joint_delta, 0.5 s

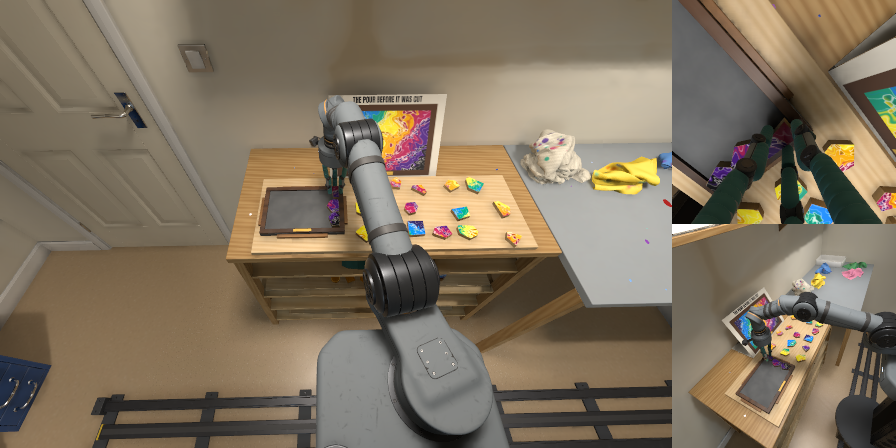R joints -20 8 70 46 -21 76 79, 701 151 63, -1 -1 -100, 100 2 -1, 29. Torso joints 810. Base. Camera 12 167 814, 58 -2 -82, -3 -100 0

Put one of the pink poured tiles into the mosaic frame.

R499500511497504489504494 B500500500
